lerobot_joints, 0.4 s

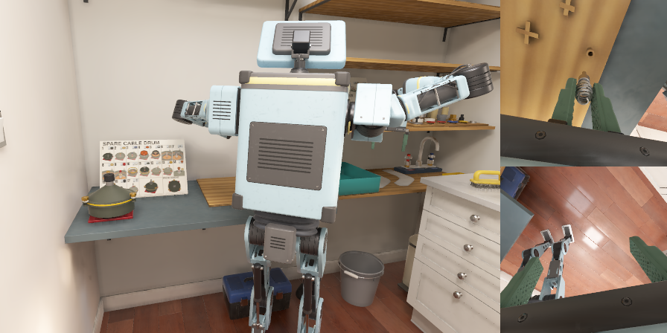R joints -20 116 28 126 108 -76 46, 326 -349 1117, 0 0 -100, 0 -100 0, 110. L joints 90 65 -107 134 71 -76 21, 284 269 939, 0 0 -100, -78 -63 0, 20. Torso joints 520. Base. Camera -1109 -191 1359, 92 30 -25, 31 -95 3
{"right_j1.pos": -20.2, "right_j2.pos": 116.1, "right_j3.pos": 28.5, "right_j4.pos": 126.1, "right_j5.pos": 108.5, "right_j6.pos": -76.0, "right_j7.pos": 46.0, "right_grip.pos": 100, "left_j1.pos": 89.7, "left_j2.pos": 65.1, "left_j3.pos": -106.9, "left_j4.pos": 134.4, "left_j5.pos": 71.1, "left_j6.pos": -75.8, "left_j7.pos": 21.2, "left_grip.pos": 18, "t1.pos": 520.0, "forward.pos": 0.0, "left.pos": 0.0, "turn_left.pos": 0.0}

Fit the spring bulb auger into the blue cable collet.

{"right_j1.pos": -20.2, "right_j2.pos": 116.0, "right_j3.pos": 28.4, "right_j4.pos": 126.0, "right_j5.pos": 108.5, "right_j6.pos": -76.0, "right_j7.pos": 46.0, "right_grip.pos": 100, "left_j1.pos": 93.7, "left_j2.pos": 86.2, "left_j3.pos": -103.9, "left_j4.pos": 139.3, "left_j5.pos": 77.0, "left_j6.pos": -79.4, "left_j7.pos": 3.4, "left_grip.pos": 8, "t1.pos": 520.0, "forward.pos": 0.1, "left.pos": -0.1, "turn_left.pos": 0.0}
